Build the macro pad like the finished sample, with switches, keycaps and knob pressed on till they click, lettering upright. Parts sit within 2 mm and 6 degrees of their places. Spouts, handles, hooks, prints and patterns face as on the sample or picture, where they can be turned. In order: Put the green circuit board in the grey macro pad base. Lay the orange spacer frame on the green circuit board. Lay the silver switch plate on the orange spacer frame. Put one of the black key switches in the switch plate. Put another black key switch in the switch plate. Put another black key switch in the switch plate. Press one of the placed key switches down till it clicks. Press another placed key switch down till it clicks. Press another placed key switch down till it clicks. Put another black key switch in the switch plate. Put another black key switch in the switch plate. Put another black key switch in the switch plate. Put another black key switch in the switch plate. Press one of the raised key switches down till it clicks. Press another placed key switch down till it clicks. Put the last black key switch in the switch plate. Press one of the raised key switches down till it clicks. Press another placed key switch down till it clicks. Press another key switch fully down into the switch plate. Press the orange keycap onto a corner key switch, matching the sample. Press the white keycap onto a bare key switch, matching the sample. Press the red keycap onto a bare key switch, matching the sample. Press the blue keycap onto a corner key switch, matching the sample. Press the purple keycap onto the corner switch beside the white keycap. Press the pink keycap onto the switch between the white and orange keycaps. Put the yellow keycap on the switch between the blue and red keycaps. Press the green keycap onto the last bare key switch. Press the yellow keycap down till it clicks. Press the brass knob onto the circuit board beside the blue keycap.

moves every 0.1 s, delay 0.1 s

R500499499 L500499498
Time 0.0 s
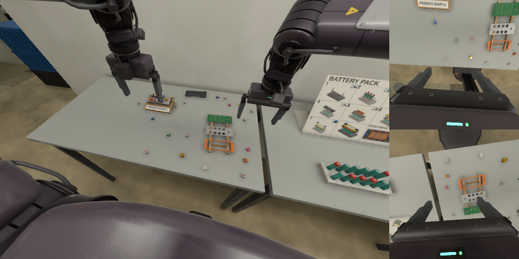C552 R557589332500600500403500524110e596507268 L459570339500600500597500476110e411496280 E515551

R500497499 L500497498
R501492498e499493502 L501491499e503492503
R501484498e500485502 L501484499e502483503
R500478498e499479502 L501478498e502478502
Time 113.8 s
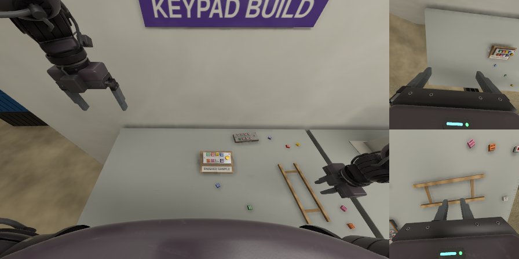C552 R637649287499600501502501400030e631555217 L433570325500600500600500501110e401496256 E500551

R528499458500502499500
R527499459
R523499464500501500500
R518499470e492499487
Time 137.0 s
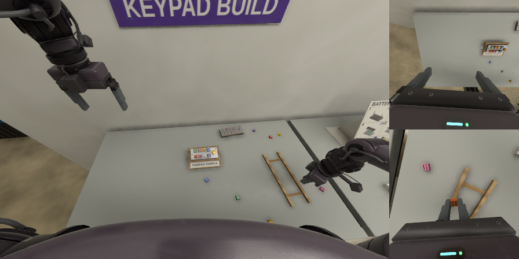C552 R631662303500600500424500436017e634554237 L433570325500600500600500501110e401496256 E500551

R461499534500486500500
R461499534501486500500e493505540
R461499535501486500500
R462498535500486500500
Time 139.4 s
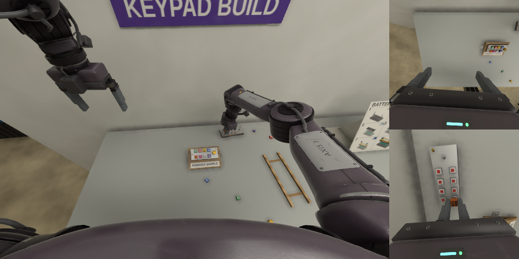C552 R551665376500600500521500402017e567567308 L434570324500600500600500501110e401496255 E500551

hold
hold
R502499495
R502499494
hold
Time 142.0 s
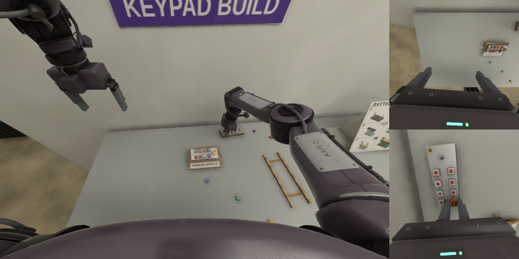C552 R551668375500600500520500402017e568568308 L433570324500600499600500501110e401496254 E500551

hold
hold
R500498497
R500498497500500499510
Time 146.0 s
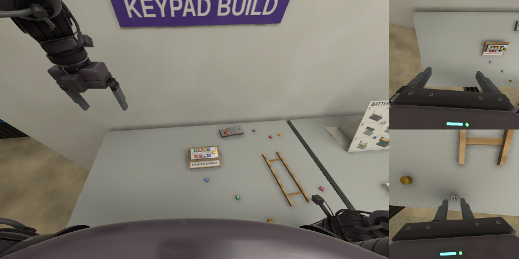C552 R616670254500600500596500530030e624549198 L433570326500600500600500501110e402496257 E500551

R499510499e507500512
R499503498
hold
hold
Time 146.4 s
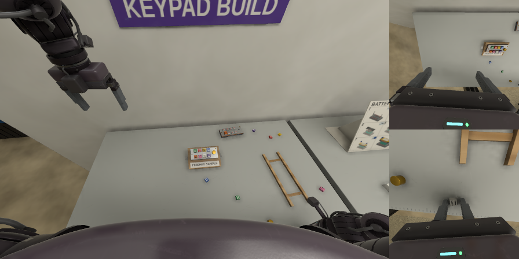C552 R616675253500600500595500530030e626550202 L433570325500600500600500501110e401496256 E500551

hold
hold
R499499501
R498499502
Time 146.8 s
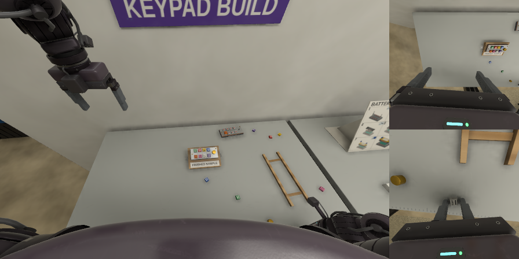C552 R616675253500600500595500530030e626550202 L433570325500600500600500501110e401496257 E500551

R497500502
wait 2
R500499499
hold
R499499499500500500470
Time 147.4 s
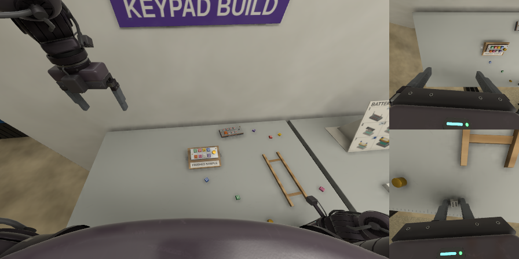C552 R615675254500600500595500530030e626550203 L433570325500600500600500501110e401496257 E500551

R499499499
hold
hold
hold
hold
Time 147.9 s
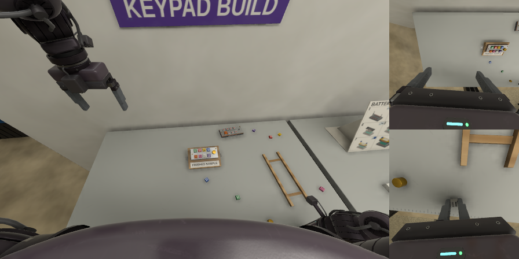C552 R615675254500600500595500530017e626550203 L433570325500600500600500501110e401496257 E500551

R499495499500502500500
R499486499500505500500
R499475500500509500500
R497464503500514500500e489494482
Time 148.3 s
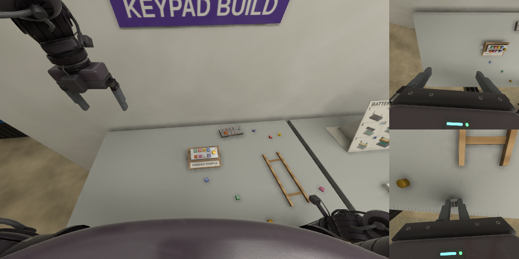C552 R615670254500600500597500525017e625549201 L433570325500600500600500501110e401496257 E500551

R494458509500516500500e491498486
R490458517500517499500e498503497
R485465527499518500500e509507514
R481477537499517500500e520512533
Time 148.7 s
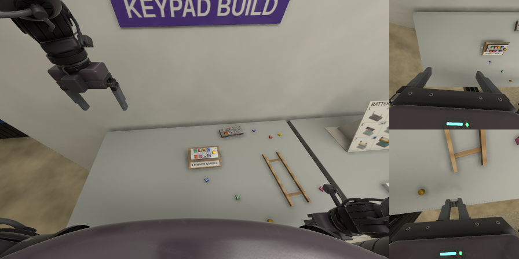C552 R612653260500600500600500500017e622548195 L433570325500600500600500501110e402496257 E500551

R479488542500517500500e524512547 Le501499500
R478496545500517500500e523510557
R476500544500517500500
R476498544501518500500
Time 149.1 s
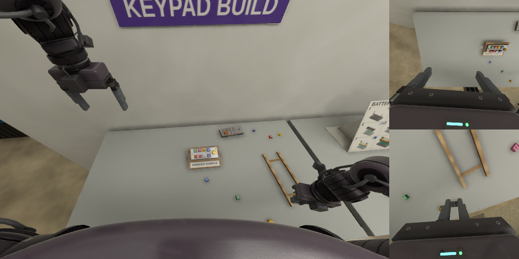C552 R602648279500600499597500475017e631552213 L433570325500600499600500501110e402496256 E500551

R476499542501518500500
R477499543500518500500
R477499544500517500500
R477499545501517500500
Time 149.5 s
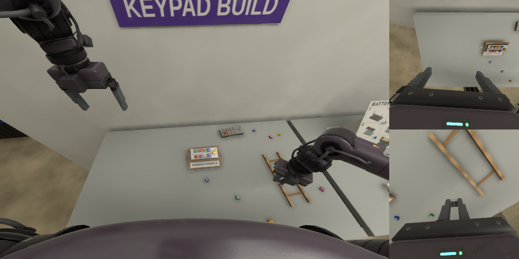C552 R592648298500600499586500449017e634554240 L433570325500600500600500501110e402496256 E500551

R477499544501518500500
R477499543500518500500e484499552
R477499542500517500500e480498550
R477499543501517500500
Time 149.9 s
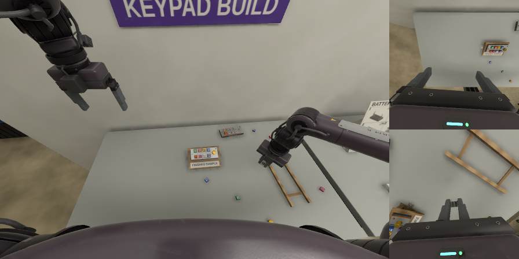C552 R582648318500600499570499428017e629555264 L433570325500600500600500501110e402496255 E500551

R477499543501517500500
R477499544500517500500
R477499544500517500500
R477499543501517500500e466498537
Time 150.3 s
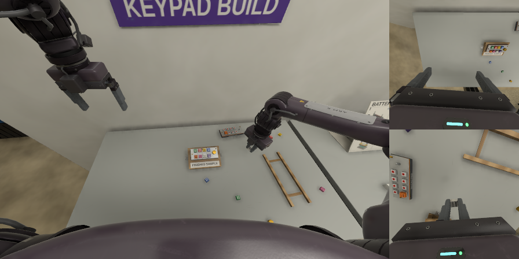C552 R572648338500600499548499412017e618555282 L433570325500600500600500501110e402496255 E500551

R477500542501517500500e462491536
R478499542501517499500e457490534
R480498539501517499500
R484498533501517500500
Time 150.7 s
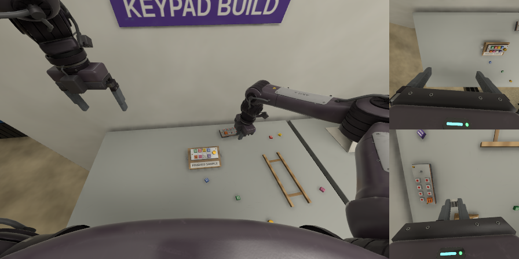C552 R562649357500600500524499403017e601553297 L434570324500600500600500501110e402496255 E500551

R487499524500515500500
R491500516500512500500e473500511
R495499510501508500500e482497509
R499498504e490497504
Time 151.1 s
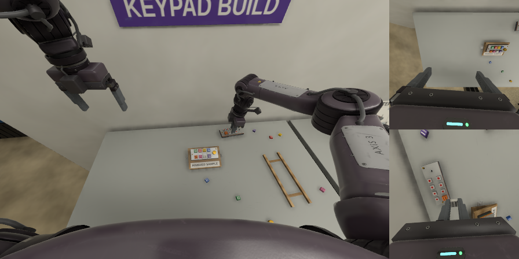C552 R556648367500600499502499400017e588554304 L434570324500600500600500501110e402496255 E500551

Re495500502
hold
hold
hold
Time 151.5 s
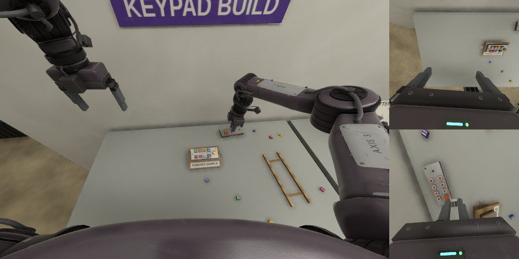C552 R556648368500600500501500400017e587553305 L434570324500600500600500501110e402496255 E500551

hold
R501499497
R502499497
hold
hold
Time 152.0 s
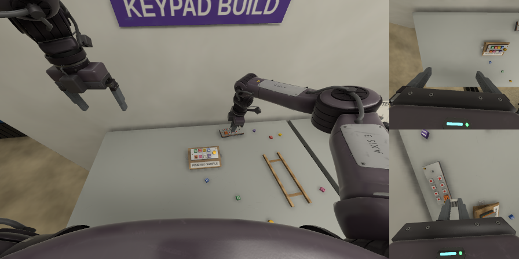C552 R556648368500600500501500400017e587553305 L434570324500600500600500501110e402496255 E500551

hold
B500494504
B500482513
B500468525
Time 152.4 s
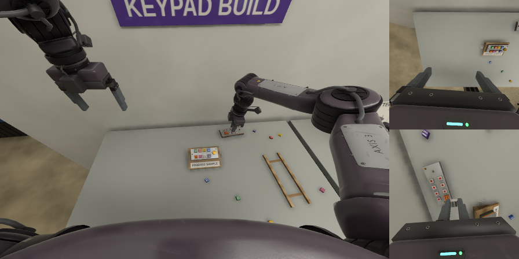C552 R557648368501600500501500400017e588553304 L434570324501600500600499501110e402496255 E500551

B499457533
B499450537
B500449538
B501452537
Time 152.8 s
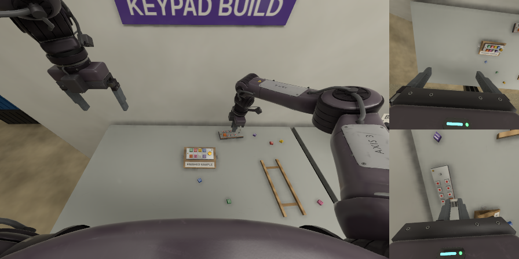C552 R557648368500600500501500400017e586553304 L434570324500600500600500501110e400496257 E500551

B500459532
B500471523
B500485512
hold
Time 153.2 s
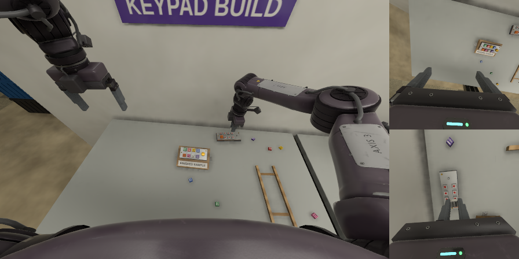C552 R556649368500600500501500400017e584553305 L433570325500600500600500501110e399496255 E500551

hold
hold
hold
hold
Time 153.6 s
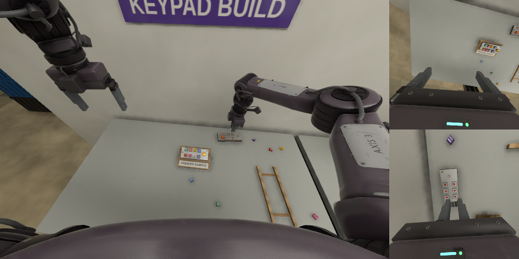C552 R557648368501600500501500400017e588553305 L434570324500600500600500501110e403496255 E500551

hold
hold
hold
hold
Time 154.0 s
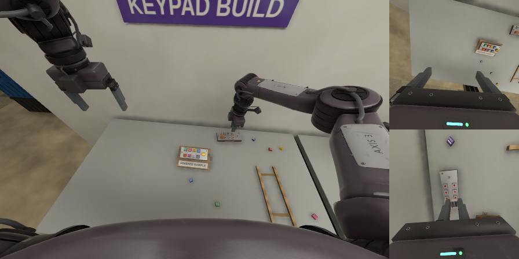C552 R556648368500600500501500400017e587553305 L433570324500600500600500501110e401496255 E500551

R500509498
R500520498
R501529498
R500531498
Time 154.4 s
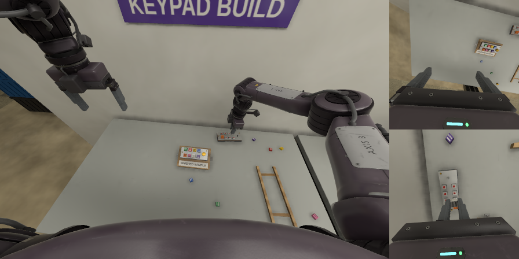C552 R557654368500600500501500400017e586555305 L434570324500600500600500501110e402496255 E500551

R500527498
R500518498
R500508498
hold
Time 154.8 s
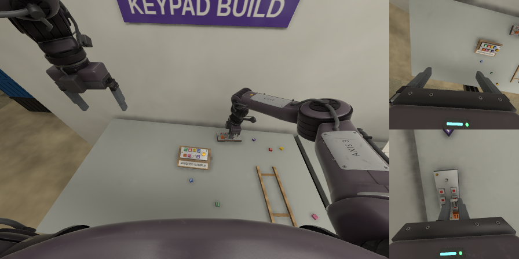C552 R556665367500600500501500400017e583562306 L434570324500600500600500501110e402496255 E500551

R501499499
hold
hold
R501500497500501500500
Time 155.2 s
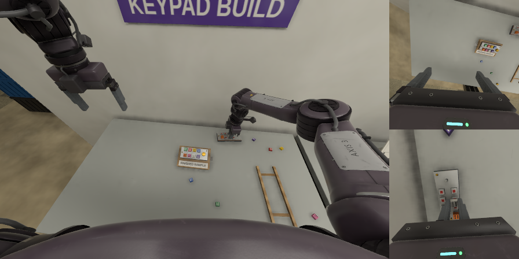C552 R557665368500600500501500400017e583562306 L434570324500600500600500501110e402496255 E500551

R502501496
R502501497
R501502498
R500502498
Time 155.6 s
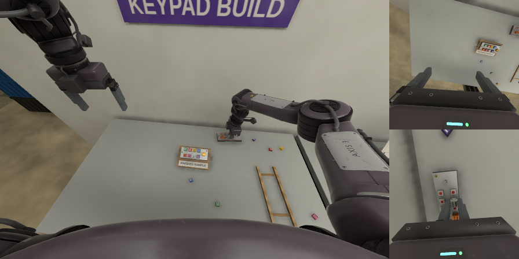C552 R557666367500600500500500400017e584563306 L434570324500600500600500501110e402496255 E500551

R500503499
R500503499
R500504498
R500505498
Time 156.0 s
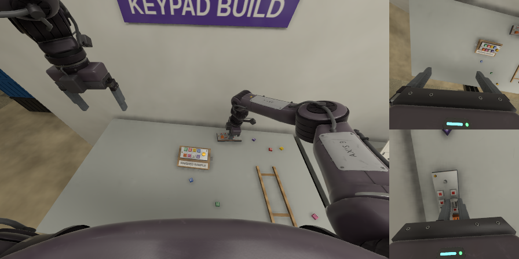C552 R557667367500600500500500400017e583564306 L434570324500600500600500501110e402496255 E500551

R501508498
R501511498
R500513498
R500514498
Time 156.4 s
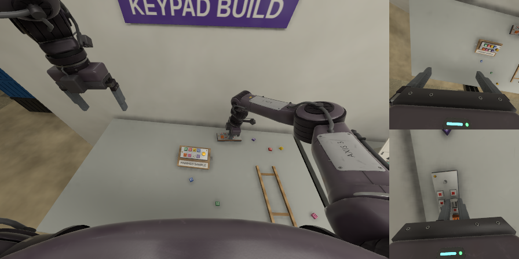C552 R557668369500600500500500400017e582564307 L434570325500600500600500501110e402496257 E500551

R500512498
R500504498
R500497498
R500495498
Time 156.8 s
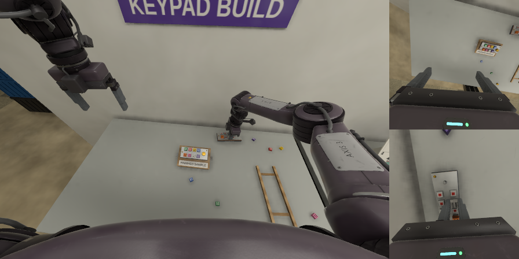C552 R557668368501600500500500400017e582565307 L434570325500600499600500501110e402496256 E500551

hold
hold
hold
hold
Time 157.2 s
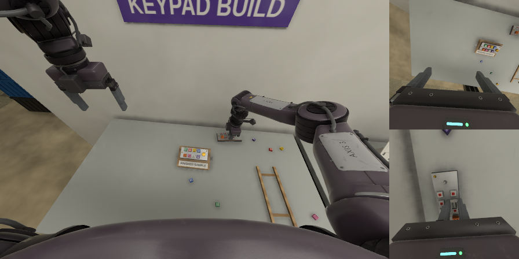C552 R557668367500600500500500400017e583564305 L434570324500600500600500501110e402496254 E500551

hold
R500497499501500500510
R500497499501500500506
hold
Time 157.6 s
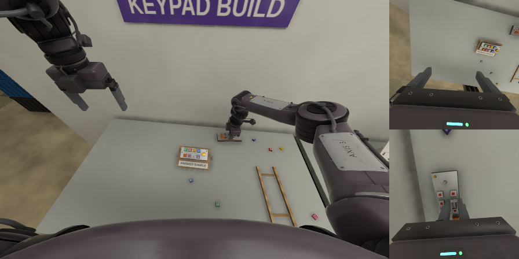C552 R557668367500600500500500400017e583564305 L434570324500600500600500501110e402496254 E500551

hold
hold
hold
R501499498
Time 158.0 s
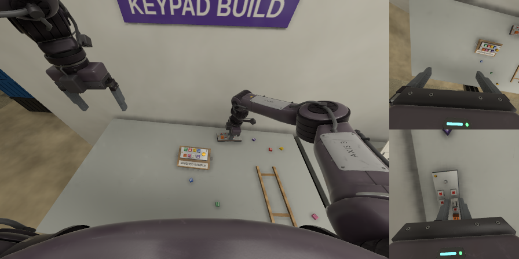C552 R557667367500600500500500400023e583564306 L434570324500600500600500501110e402496255 E500551

R501494498
R502488498500499500500
R506484496500495500500
R512484493500491500507
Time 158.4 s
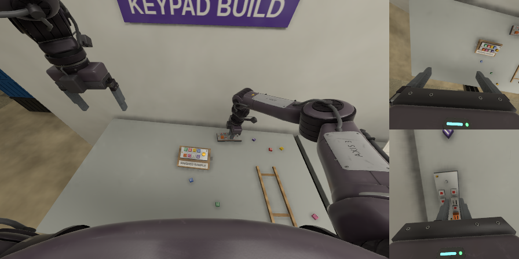C552 R558664367500600500502500400023e585562305 L434570324500600500600500501110e402496255 E500551

R523489491500487500500
R532495489500483501500e519489493
R536498488500482501500
R536499488500482500500
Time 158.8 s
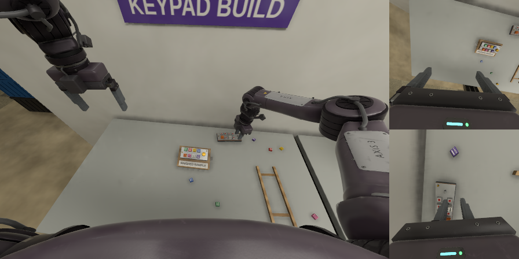C552 R569660364500600501524501403030e593557302 L434570324500600500600500501110e402496255 E500551

R535500487500482500500
R535499488500482500500
R535499488500482499500
R535499488500481500500
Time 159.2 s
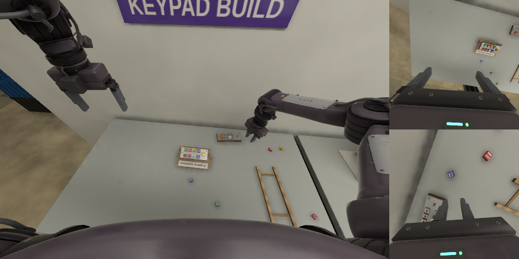C552 R584660359500600500550500413030e603554297 L433570324500600500600500501110e401496255 E500551

R535499488500481500500
R535500487500482500500e514501489
R535500488500482500500e514508488
R535502488500482500500
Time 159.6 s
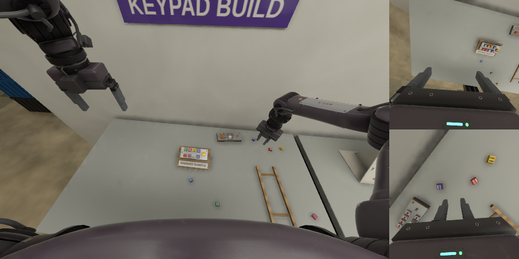C552 R600660354500600500572500431030e610552291 L433570324500600500600500501110e401496255 E500551

R533506488500482500500
R530511489500481499500e504508494
R520517493500481499500e499514499
R511521495500483500500e495514505
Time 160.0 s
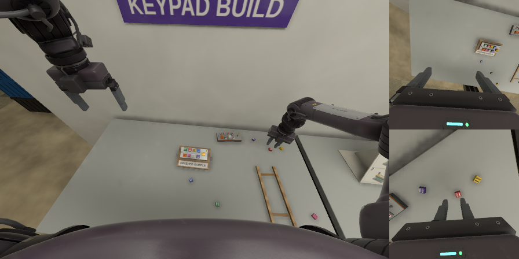C552 R614664350500600500589500454030e615554286 L433570325500600500600500501110e401496255 E500551

R503520498501486500500
R500517499501490500500
R499512499500495500500
R499508499e494510504
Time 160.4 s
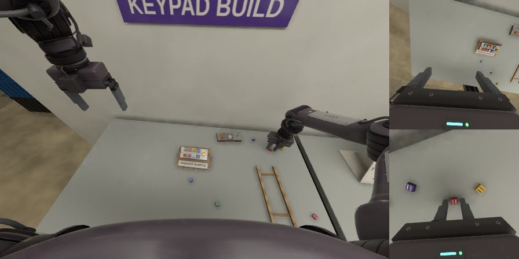C552 R616673350500600500596500472030e613559287 L433570325500600500600500501110e401496255 E500551

Re497509501
hold
hold
hold
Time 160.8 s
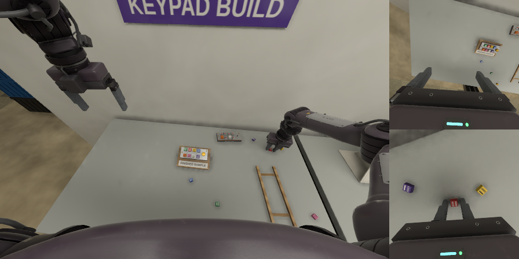C552 R616675350500600500596500472030e612562287 L433570325500600500600500501110e401496255 E500551

R499499499
hold
R498499499
hold
hold
R498499499500500500470
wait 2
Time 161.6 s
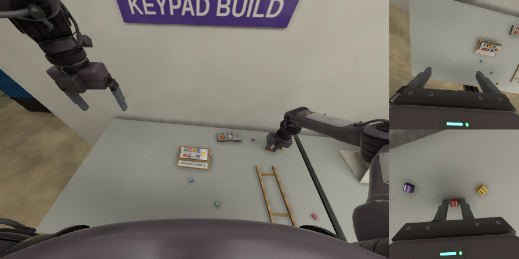C552 R616675350500600500596500472030e612562287 L433570325500600500600500501110e401496255 E500551

hold
hold
hold
hold
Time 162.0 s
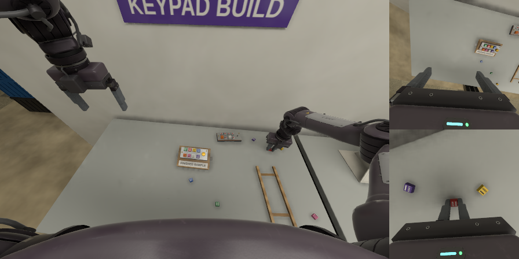C552 R616675350500600500596500472018e612562287 L433570325500600500600500501110e401496255 E500551

R499494499500502500500
R499486499500506500500
R494477501500511500500
R486471504500516500500
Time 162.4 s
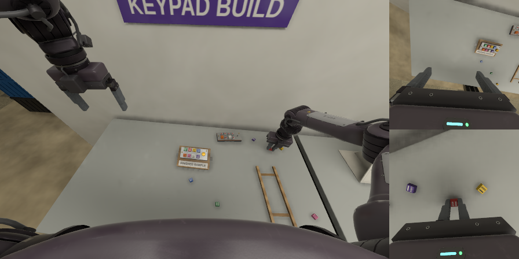C552 R615672350500600500595500468017e613561287 L433570325500600500600500501110e401496255 E500551

R474473509500518500500
R465481512500518499500
R459490515500518499500
R457496516500518500500
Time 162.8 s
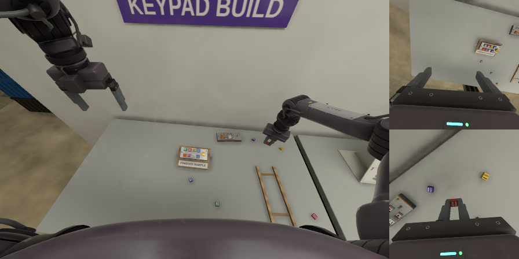C552 R605662354500600500583500445017e613558288 L433570325500600500600500501110e401496255 E500551

R457499515500518500500
R458499515500519500500
R458499515500518500500
R458499516500518500500
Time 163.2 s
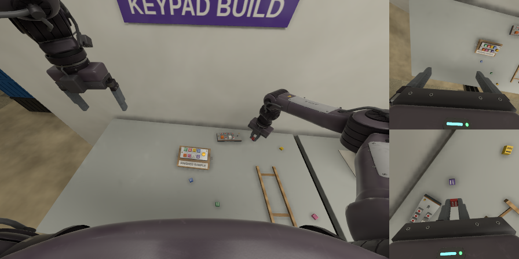C552 R586661361500600500564500423017e604560295 L433570324500600500600500501110e402496255 E500551

R457499516500518500500
R457499515500518500500
R459499515501518500500
R461501513501518500500
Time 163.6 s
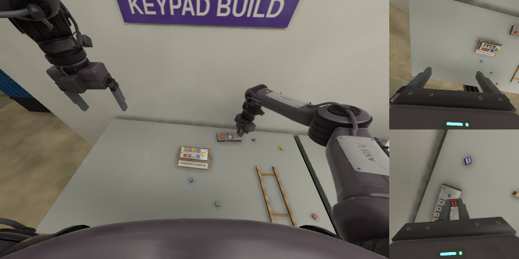C552 R567661369500600500541500409017e589564303 L434570324500600500600500501110e402496255 E500551

R466503512501518500500
R473504510500518500500
R483507505500516500500
R492509501500512500500
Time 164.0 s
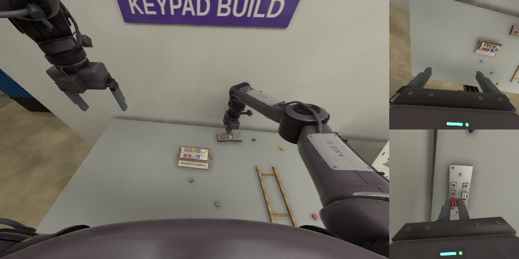C552 R552662375500600500513500401017e572568308 L434570324500600500600500501110e402496255 E500551

R499507498500507500500
R501503497501503500500
hold
hold
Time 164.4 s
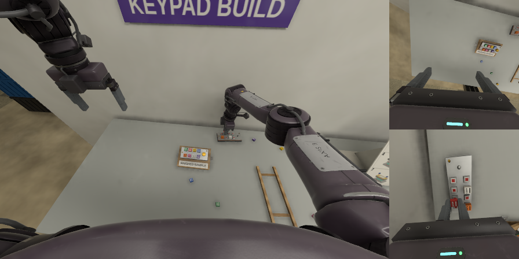C552 R550666376501600500501500400017e567570308 L434570324500600500600500501110e402496255 E500551

hold
R501498497
hold
R502500496500499500500
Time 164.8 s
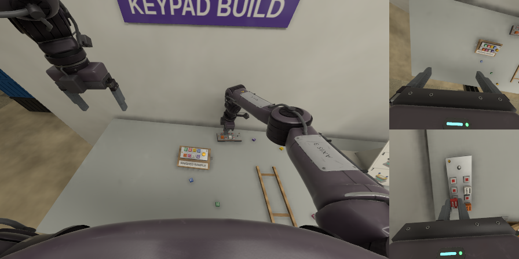C552 R550665376500600500501500400017e567570308 L434570324500600500600500501110e402496255 E500551

R502501495
R501502496
R501502497
R500503496
